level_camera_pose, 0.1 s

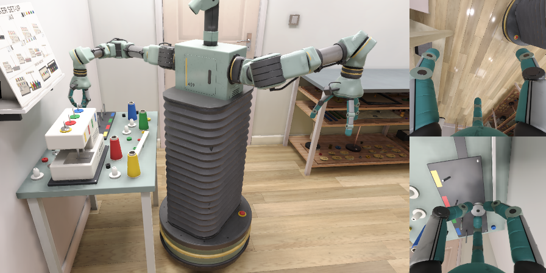R -599 545 1360, -12 99 -3, -86 -9 51, 24, tips 0 -19 146, 18 10 146, -18 10 146. L 456 380 877, 0 100 0, -85 0 53, 142, tips 0 82 147, 71 -41 147, -71 -41 147. Base. Camera 698, 2 46 89, 100 -3 0
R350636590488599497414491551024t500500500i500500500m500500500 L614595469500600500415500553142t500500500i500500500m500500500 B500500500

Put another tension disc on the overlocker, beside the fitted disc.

R357628578486599496409489541009t500505498i493496497m507496497
